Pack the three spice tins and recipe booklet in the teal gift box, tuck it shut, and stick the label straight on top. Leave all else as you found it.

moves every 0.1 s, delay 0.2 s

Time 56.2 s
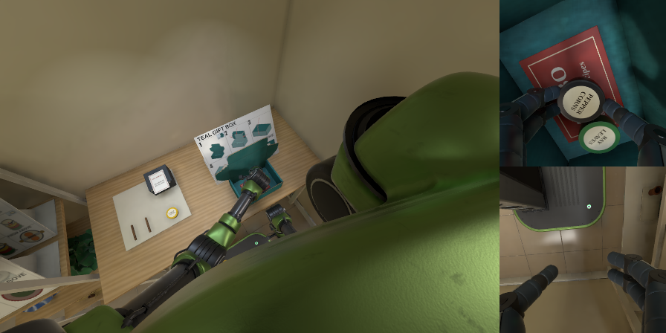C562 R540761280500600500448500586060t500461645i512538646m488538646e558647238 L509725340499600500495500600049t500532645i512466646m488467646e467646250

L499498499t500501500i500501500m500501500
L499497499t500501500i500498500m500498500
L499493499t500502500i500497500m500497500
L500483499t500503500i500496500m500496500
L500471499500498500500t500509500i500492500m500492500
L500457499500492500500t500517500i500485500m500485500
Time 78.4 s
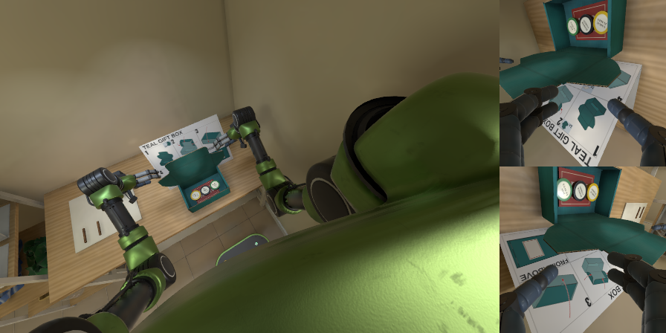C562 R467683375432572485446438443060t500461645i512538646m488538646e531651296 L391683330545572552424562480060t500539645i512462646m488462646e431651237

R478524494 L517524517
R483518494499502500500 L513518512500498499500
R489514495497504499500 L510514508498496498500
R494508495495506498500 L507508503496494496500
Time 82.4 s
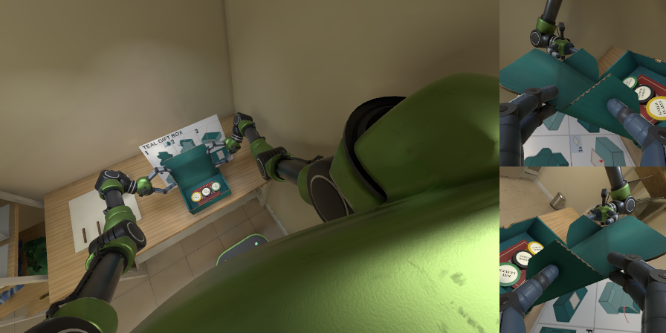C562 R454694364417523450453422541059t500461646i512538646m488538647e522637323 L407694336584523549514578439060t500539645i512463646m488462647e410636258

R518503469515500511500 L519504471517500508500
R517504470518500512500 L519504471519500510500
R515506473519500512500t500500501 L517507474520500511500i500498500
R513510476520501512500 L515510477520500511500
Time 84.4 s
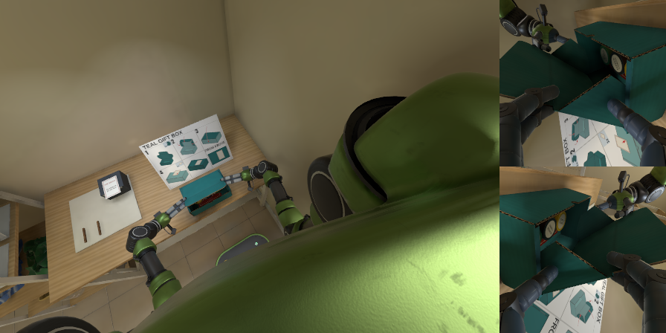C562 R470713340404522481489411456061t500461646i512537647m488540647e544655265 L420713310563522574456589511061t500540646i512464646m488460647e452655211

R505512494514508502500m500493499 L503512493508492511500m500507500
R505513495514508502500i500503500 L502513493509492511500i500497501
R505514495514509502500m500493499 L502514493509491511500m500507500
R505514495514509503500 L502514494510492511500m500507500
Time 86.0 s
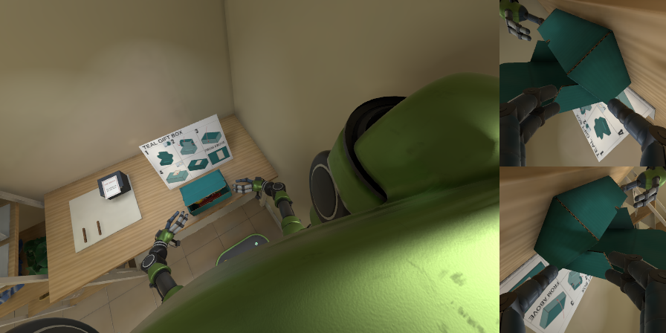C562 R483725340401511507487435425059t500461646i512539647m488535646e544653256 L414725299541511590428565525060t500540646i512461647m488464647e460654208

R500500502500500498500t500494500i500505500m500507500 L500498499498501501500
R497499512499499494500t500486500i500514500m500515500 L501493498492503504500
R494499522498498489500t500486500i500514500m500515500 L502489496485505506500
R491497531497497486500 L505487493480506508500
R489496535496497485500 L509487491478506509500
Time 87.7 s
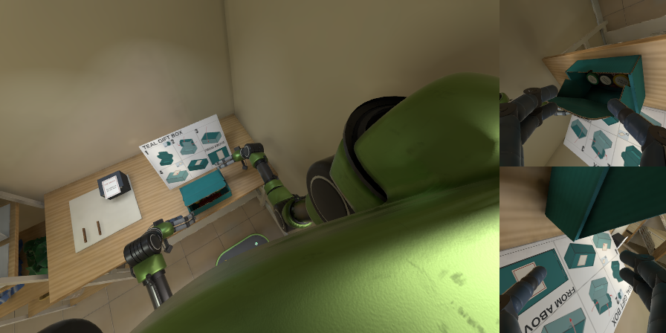C562 R462715369416553489469436430089t500446646i512553647m488553646e536654285 L434690289545571555414551506061t500540646i512462647m488462646e466647182

R467499482496494492500 L537462524495506506500
R469503479496494492500 L537475532495506506500
R471507477496494493500 L536491539497506507500
R474510475497494493500 L533507542498505506500
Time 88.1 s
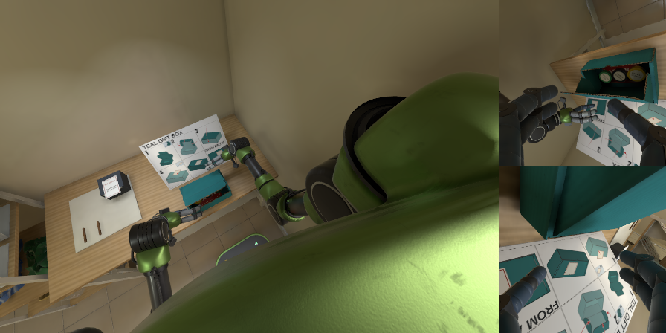C562 R450713365423561480466435432089t500446646i512553647m488553646e531653291 L445674293543577547411545507061t500540646i512462647m488462646e454650185

R476511475497493494500 L528520541500505506500
R478513474497493493500 L524529538501504506500
R479512475496492493500 L520535534503504506500
R482512476496493493500 L516534528504503506500
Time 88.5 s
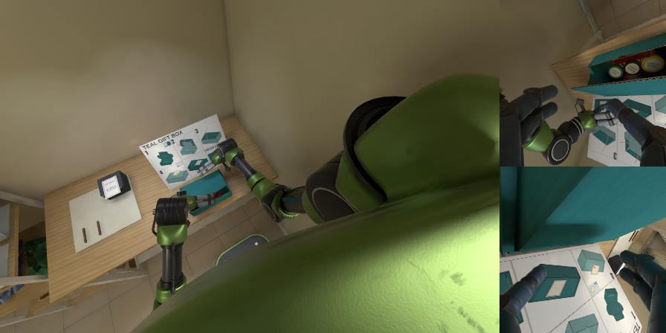C562 R441716356430566473466435432089t500446646i512553647m488553646e527652292 L456674306539582542408538511061t500540646i512462647m488462646e447654200

R489508484 L510524518504502504500
R495504491
hold
R500499498500499500500
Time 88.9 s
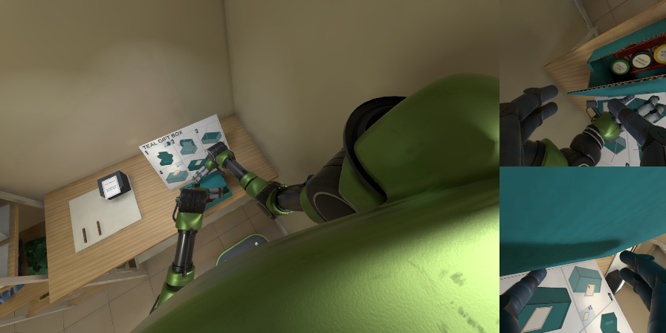C562 R435720349437569465466435432089t500446646i512553647m488553646e521650295 L461685316536583543407532516061t500540646i512462647m488462646e446655206

hold
hold
R502500497502497501500 L507516489
R504501495504495503500 L513532479
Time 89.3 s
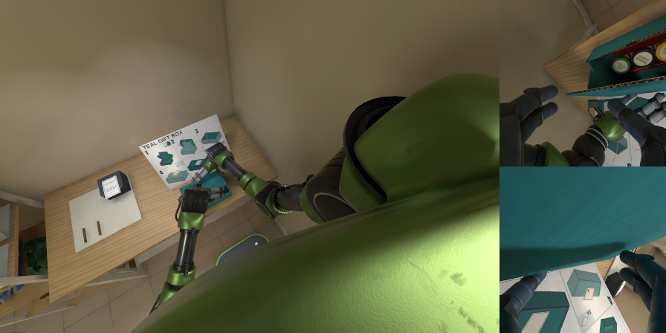C562 R435721348438570464467435432089t500446646i512553647m488553646e521650295 L461686317535583544406531517061t500540646i512462647m488462646e446655206

R506502493507491505500 L515541474
R507502493510489506500 L513539476
R507502494512488507500 L511535480
R508503495512487507500 L509535484t500499500
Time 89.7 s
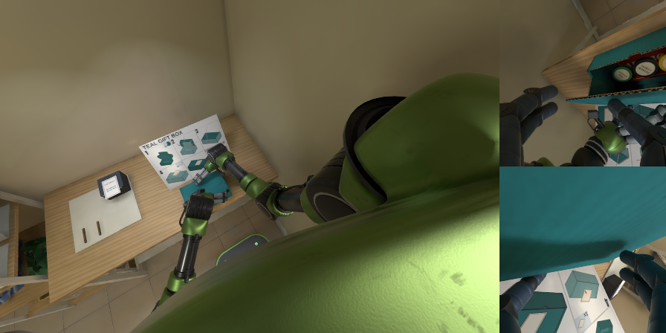C562 R435721347438570463470436429089t500446646i512553647m488553646e523650293 L464692313535583544406531516061t500540646i512462647m488462646e444654201

R508504496513486508500 L508535487
R508505496513485508500 L506536489
R509506496514485508500 L505537491
R509505496514484509500 L504538492
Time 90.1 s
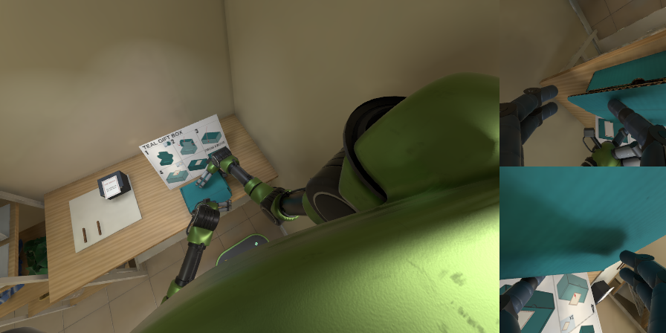C562 R438722346438570463488446417090t500446646i512553647m488553646e526652290 L467705307535582544406531517061t500540646i512462647m488462646e442653196

R510506496514485508500 L504542493502500501500
R509507496513486508500 L504545493503500502500
R507506497509491505500 L504546494505500503500
R504504498505495503500 L503544495505500503500
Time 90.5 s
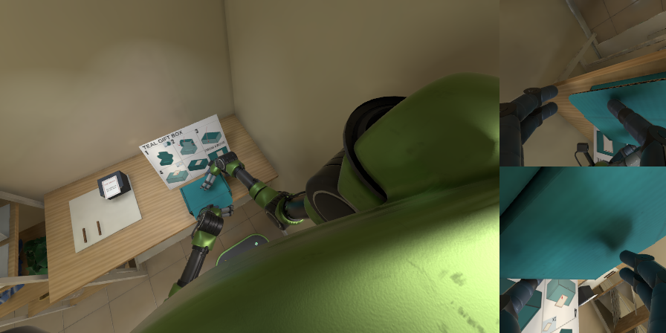C562 R441724345438569463509459409090t500446646i512553647m488553646e530653286 L469718305535582544406531517060t500539646i512462647m488462646e441653195

L502539497504500502500
R500500499500500500500i500498500 L500531500503500501500
R497496499495505497500 L499517502t500504500
R495493499491510495500 L498504504t500505500
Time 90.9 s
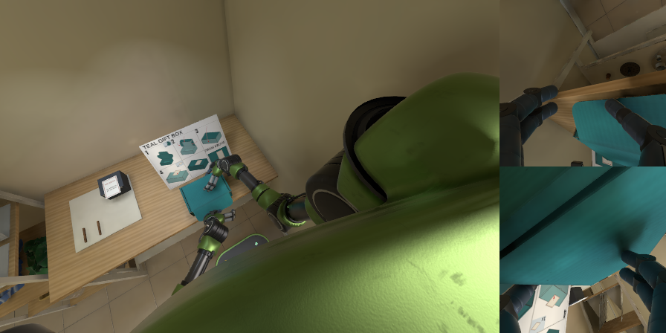C562 R442726345438570463518467407091t500446646i512554647m488553646e531654286 L470732304532581549405526518057t500536645i512462647m488462646e440653197

R493492500487515492500 L497489506500500500500
R492492501486516491500t500504500 L496480507499500499500t500505500
R492493501485517491500 L495472510497500498500t500504501
R492494501484518491500t500508501 L494469513494500496500t500505501
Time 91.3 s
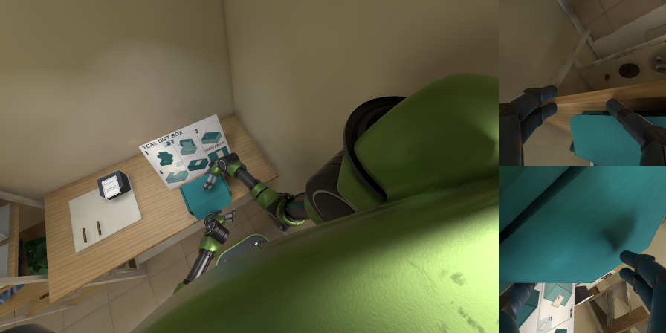C562 R441725344438569463511461409093t500442645i512553647m488553646e530653286 L469737303532581550405526518058t500537645i512462647m488462646e441653198

R492494502484518490500t500509501 L493468517492500495500
R492495503484517490500t500510501 L491468520490501494500
R493495504485516491500t500510501 L489470523488501493500
R494496503487515492500 L487473525487501492500t500502500
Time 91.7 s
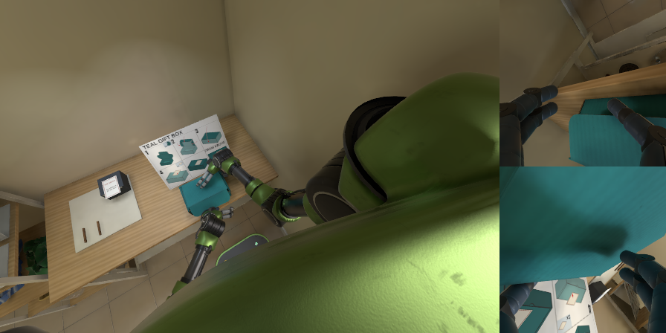C562 R438722346438569464487445418094t500442645i512553647m488553646e527652290 L467728307534582545406530516061t500540646i512462647m488462646e443653199

R496497502491511494500t500507501 L486478526487501492500
Rt500506501 L486483525488501492500t500501500
R501499498500499500500 L489489519490501494500
R504500495505494503500 L492493513492501495500t500500499
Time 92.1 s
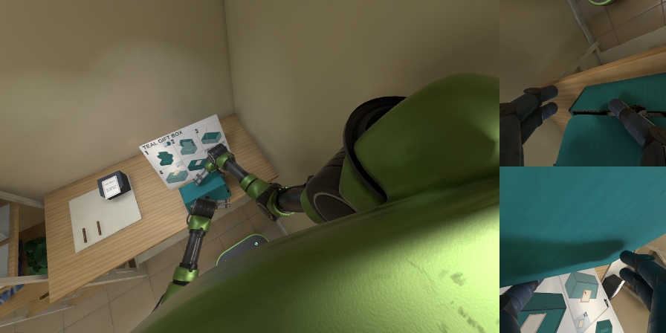C562 R435721347438569464469436430088t500447645i512553647m488553646e522650294 L463720314541585533409540511062t500541646i512462647m488462646e446655208

R506501494508490505500t500503500 L496497507
R507502493510489506500 L499498503t500499499
R508505492511488506500t500501500 L500498500
R509507492511487506500t500497500 L501497499
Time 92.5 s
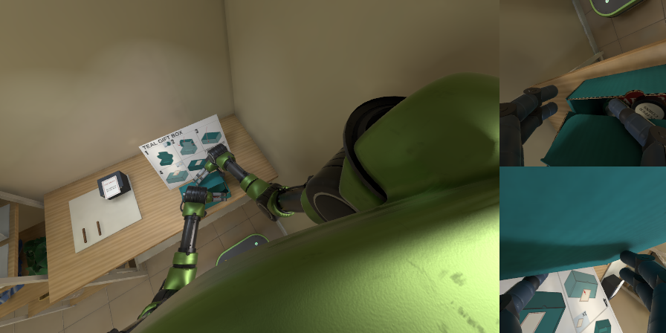C562 R436721347438569464471437428087t500449646i512553646m488553646e523651292 L461718318547585525412547507062t500541646i512462647m488462646e447655217

R506508492512486506500t500496500 L502496497
R504509493513486506500t500496500 L504495495t500501500
R501510492514485506500i500495501 L506492491t500501501
R500512491514485506500i500493502 L508489486
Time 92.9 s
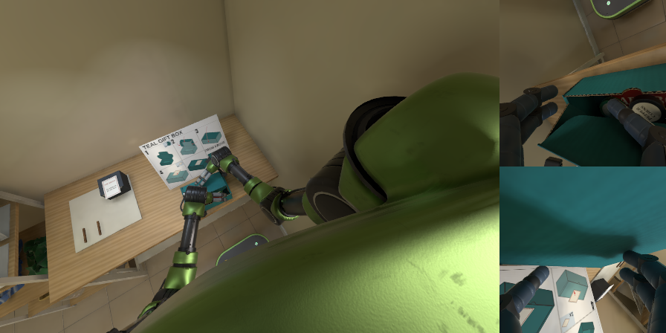C562 R437721346437569463487444418089t500448646i512557646m488553646e526652290 L461718318548585524412548506060t500539645i512462647m488462646e447655217

R500513490515484507500i500491502 L511484482
R500513491516484507500i500490502 L513480479
R498511493516484508500i500490502 L514479479
R496505496515486508500i500492501 L513481479
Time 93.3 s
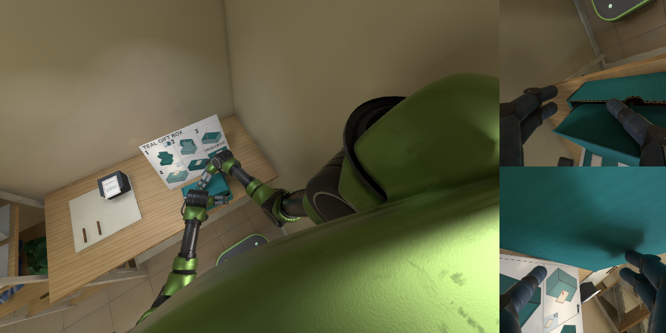C562 R436723345438569462504455411092t500446646i512558646m488553646e527652289 L464717313548584525412548505060t500539646i512462647m488462646e447655212

R497505496512489506500 L510484484
R498503497509492505500 L508487487
R499498499506495503500 L506488491t500500499
R499492500 L506488491
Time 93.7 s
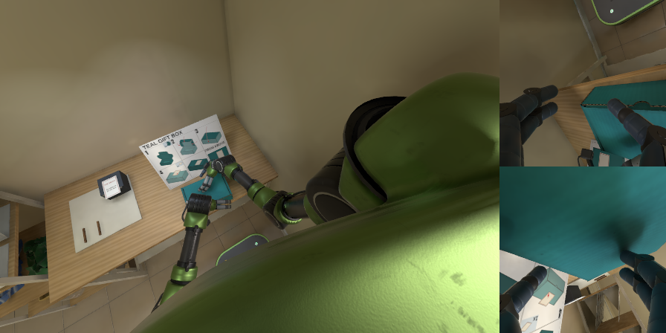C562 R435725343438569463522470407089t500446646i512553647m488553646e528653287 L467710307547585524412547507061t500540646i512462647m488462646e446655206

R500484501i500495500 L505487491
R499480501i500501499 L505486492
R500483501i500504499 L503490494
R500490500i500505499 L502494496
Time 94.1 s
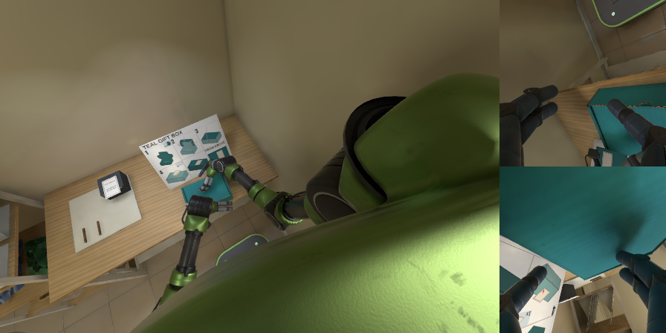C562 R435724343438570464527475407087t500446646i512548647m488553646e529653286 L469707304547585524412547507061t500539645i512462647m488462646e445654204

Ri500504500 L501498498
hold
hold
hold
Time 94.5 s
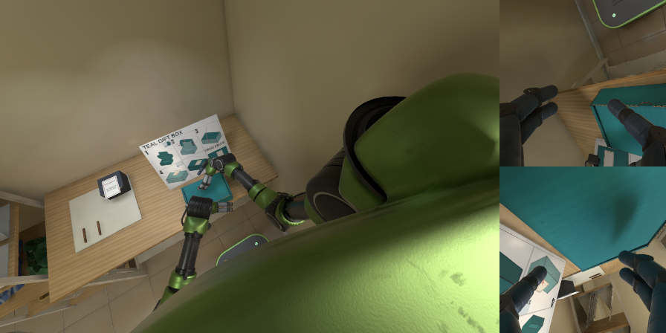C562 R434720343438570464527476407089t500446646i512552646m488553646e530653286 L470704302547585524412547507061t500539645i512462647m488462646e445654203

R500495500497503498500t500507499i500491500m500491500 L482501499503493497500t500492500i500508500m500508500
R500490501494507496500t500510499i500488500m500488500 L463503498506486494500t500488500i500512500m500512500
R500486501492511495500t500511500i500488500m500488500 L447505497508481492500t500498500i500501500m500501500
R500486501491512494500t500512500i500488500m500488500 L443505497508479492500t500492499i500506499m500506499
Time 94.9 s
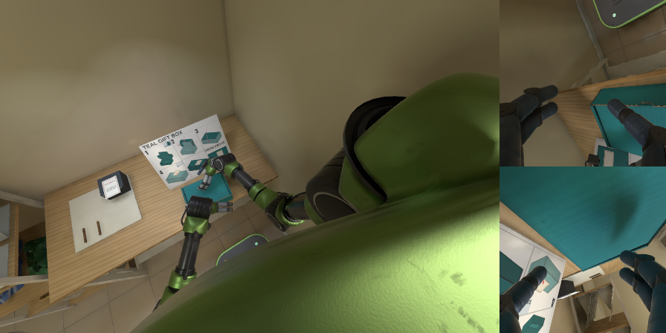C562 R434719343438570464526475407087t500447646i512552647m488552646e530653285 L469704303548584525412548506058t500538645i512463647m488463646e445654202

R500487500491512494500t500512500i500488500m500488500 L442505497508479492500t500497500i500504500m500503500
R501488501491511494500t500512500i500488500m500488500 L442505498509479492500t500493499i500506499m500506499
R502489501492511494500t500512500i500488500m500488500 L442506499509479491500t500484496i500513497m500513497
R503490500492512494500t500512500i500488500m500488500 L442506499509478492500t500498500i500502500m500501500
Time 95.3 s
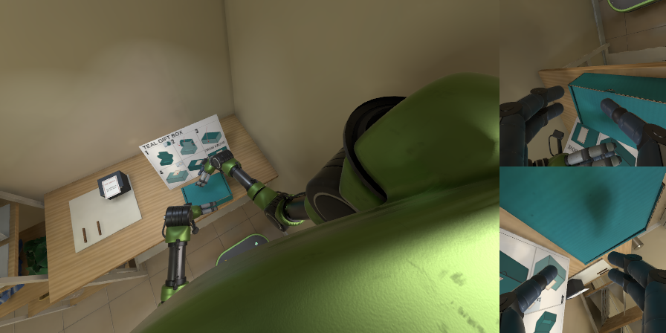C562 R434715344438570465513464407057t500462645i512537647m488537646e530653286 L451705303548577542418556492041t500529645i512471646m488471646e450653195

R503490500491512494500t500512500i500487500m500488500 L443506498509478492500t500492498i500508499m500507499
R503491499491512494500t500512500i500487500m500488500 L443506498509478492500t500508503i500495502m500496502
R503491499491512494500t500512500i500488500m500488500 L443506498509479491500t500506502i500496501
R503492499492511494500t500507498i500494498m500495499 L442505498508479491500
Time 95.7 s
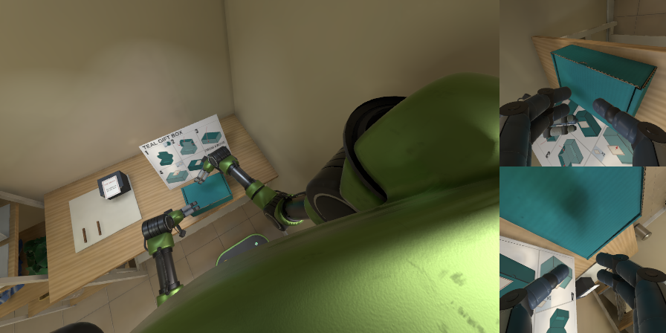C562 R435712344438571466498455411029t500476645i512523647m488523647e529653286 L432707303543567561428566479027t500521643i512478645m488477645e457652194

R504493499491511494500t500503500i500497500m500497500 L442505498508479492500
R504493499491511494500t500505498i500495498m500496498 L442505499508479492500
R504493498491512494500t500513495i500489496m500490496 L442506499509478492500
R504493498492512493500t500501500i500498500m500498500 L442505499509478491500
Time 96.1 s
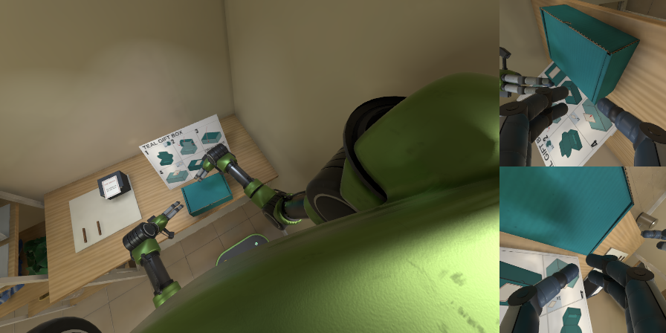C562 R436709345438572467483447417009t500487645i512512646m488513646e528653287 L412709303533556576441575470035t500527645i512474646m488475647e460653201

R504494498492512493500t500505498i500496499m500495499 L443505498508479491500
R504493498492512494500t500496502i500503502m500503502 L443505498508479491500
R504493498491512494500t500496503i500504502m500503502 L443505498508479491500
R504493498491512494500t500495503 L442505498508479491500
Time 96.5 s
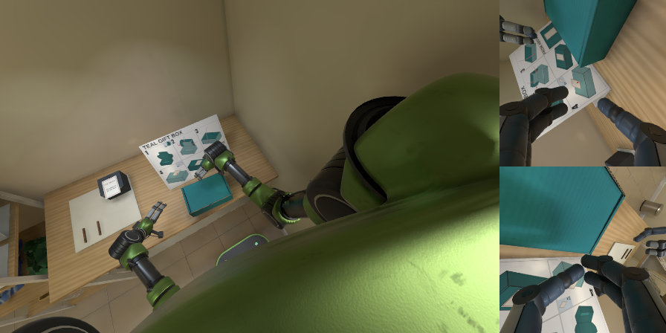C562 R437707344439573469468441426000t500492643i512507645m488508645e527653288 L393711303519545587458584466036t500527645i512474646m488475647e457654208

R504493498491511494500i500503501m500502501 L442505499508479491500
R504494498492511494500 L442505499508479492500
R504493498492512494500 L443505499508478491500
R505493498492512494500 L443504499509478491500
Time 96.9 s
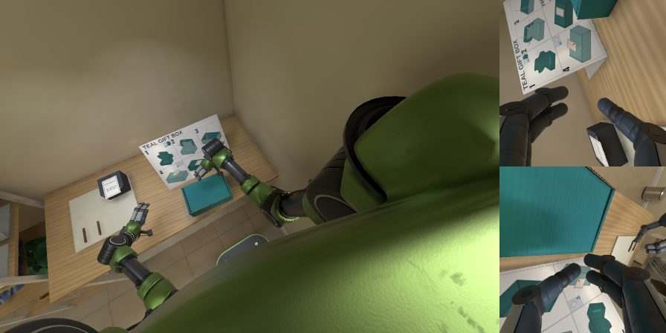C562 R438705344440574470454437437005t500489646i512510647m488511647e525652289 L373712303501535594475591466036t500527645i512474646m488475647e449655215

R505493499491512494500 L443504499509479491500
R505493499491512494500 L444504499508479491500
R504492499491512494500 L447504500507480492500
R503492499492511494500 L452504500507482492500
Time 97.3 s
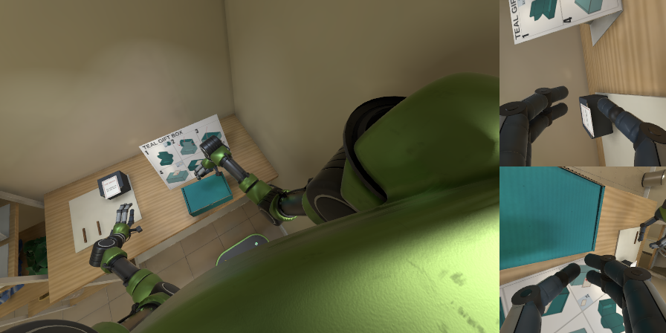C562 R440703343441575471442435451005t500488646i512511647m488511647e524652290 L354714303482526595493596472036t500527645i512474646m488474647e439655220

R503494499494508496500 L468502500505488495500
R502497499 L483500499
hold
hold
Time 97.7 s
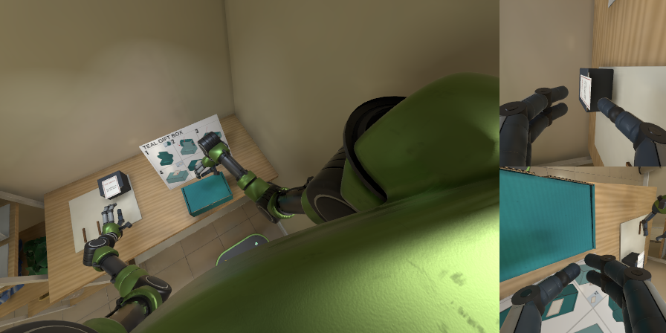C562 R441701343442577472432436465005t500488646i512511647m488511647e523651292 L337716303465521591506598480036t500527645i512474646m488474647e429653224

hold
hold
hold
B501500500
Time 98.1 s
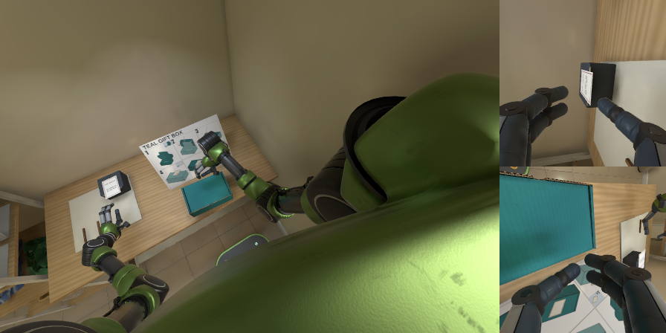C562 R441701343442576472431436466005t500488646i512511647m488511647e522651292 L335715303463521591507598481036t500527645i512474646m488474647e428652224

B508501500
B520504500
B531506500
B535507500
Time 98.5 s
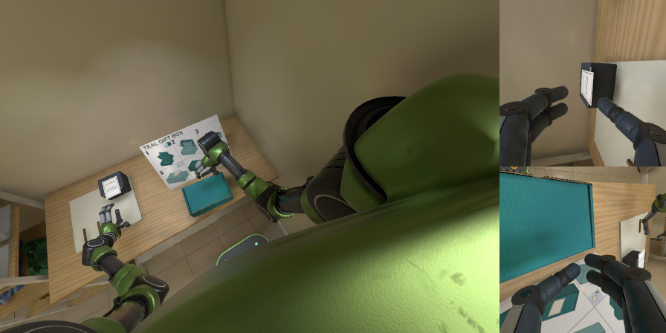C562 R440701344442576472431436466005t500488646i512511647m488511647e522651293 L335715304463520591507598481036t500527645i512474646m488474647e427652225

B530505500
B518503500
hold
hold
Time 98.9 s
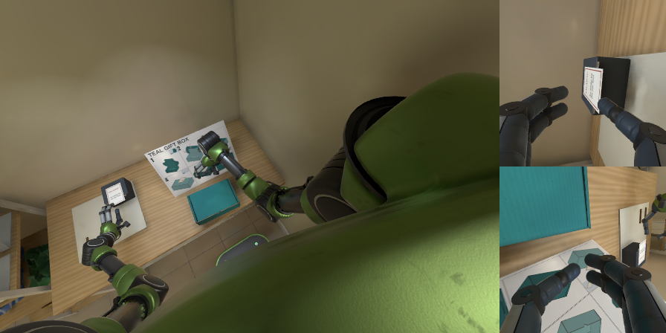C563 R441702342443577471431436467005t500488646i512511647m488511647e525650289 L336717302464521591508598480036t500527645i512474646m488474647e430652221

hold
hold
hold
hold
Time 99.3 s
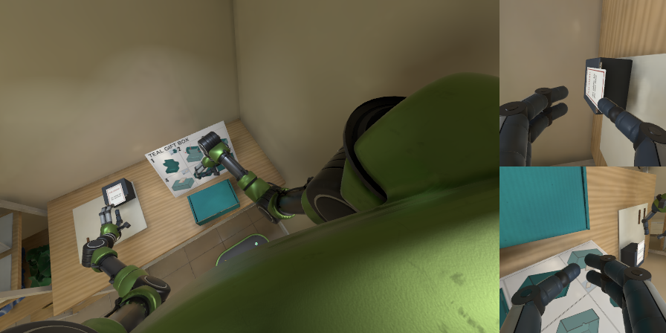C562 R440700343442576472432435466005t500488646i512511647m488511647e521651293 L335714303463520591507598481036t500527645i512474646m488474647e427653225

hold
hold
hold
hold
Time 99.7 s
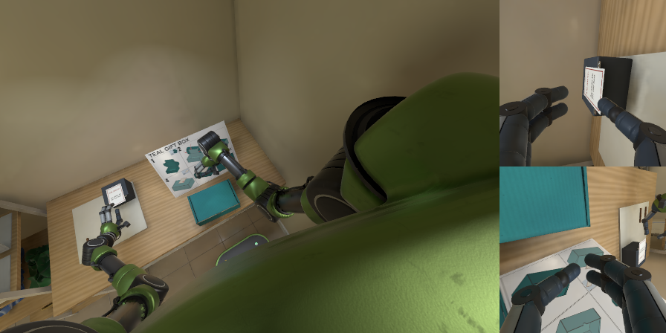C562 R441701343442577471431436467005t500488646i512511647m488511647e523651292 L336716303463521591508598480036t500527645i512474646m488474647e428652223

hold
hold
L500502500
L500512498
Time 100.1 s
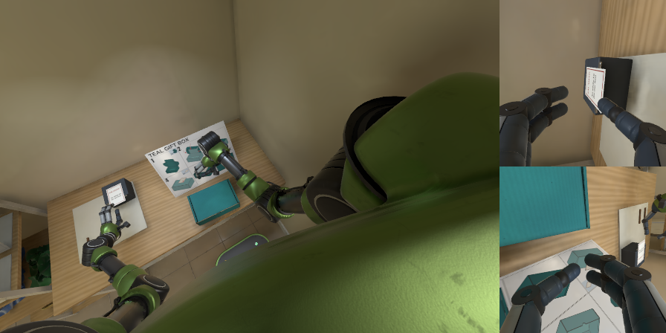C562 R440701343442576472431436466005t500488646i512511647m488511647e522651293 L335715303463521591507598481036t500527645i512474646m488474647e427652225

L501523495
R502499498 L500528497
L499526500
L499518502
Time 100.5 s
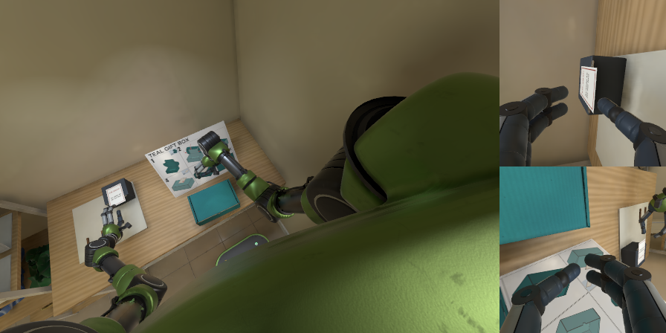C562 R441701343442576472431436466005t500488646i512511647m488511647e522651292 L335720302464521591507598481036t500527645i512474646m488474647e426652224

hold
L501503501
hold
hold
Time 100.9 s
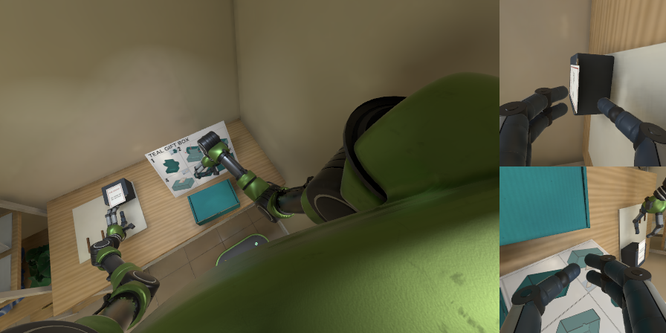C562 R441701343442577472431436466005t500488646i512511647m488511647e523651292 L335726303463520591507598481036t500527645i512474646m488474647e421650227

hold
L501499499500500499500
L500499501t500496500i500504500m500504500
L497499508t500495500i500505500m500505500
L494499516t500495500m500505500
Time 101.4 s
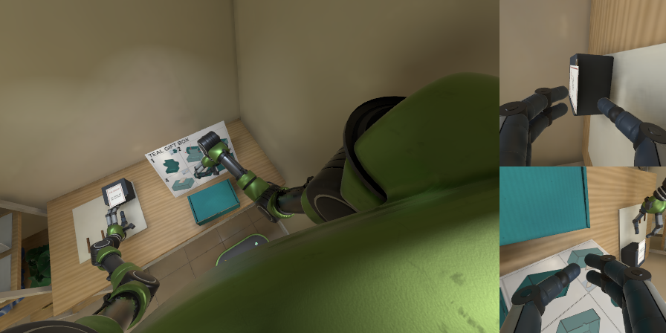C562 R441701343442576472431436466005t500488646i512511647m488511647e522651292 L335726303463521591507598481036t500527645i512474646m488474647e421650227

L492499522t500495500i500505500m500505500
L491498523t500495500i500505500m500505500
L493499520t500495500m500505500
L495498515t500495500i500505500m500505500
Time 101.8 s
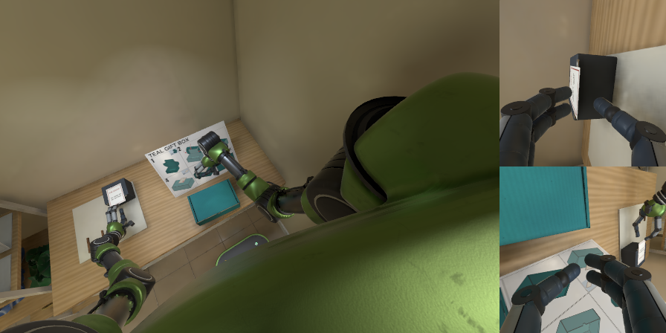C562 R441701343442576472431436466005t500488646i512511647m488511647e522651292 L333726306464521591508598481026t500522645i512478646m488479647e417649230

L498498509t500495500i500505500m500505500
Lt500495500i500505500m500505500
Lt500495500i500505500m500505500
L501499500t500495500i500505500m500505500
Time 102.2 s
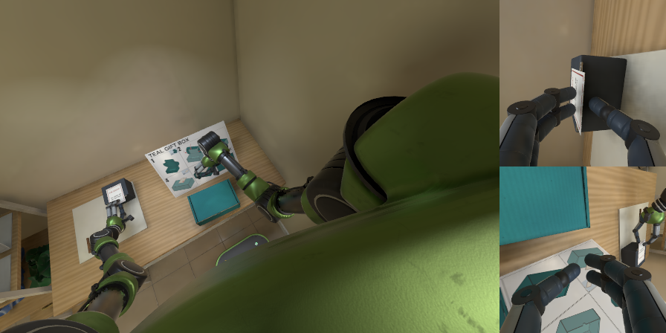C562 R441701343442577472431436466005t500488646i512511647m488511647e523651292 L331726313464521591508598481014t500516645i512485646m488485647e412646233

Lt500495500i500505500m500505500
Lt500495500i500505500m500505500
Lt500495500i500505500m500501500
Lt500499499i500501499m500502499
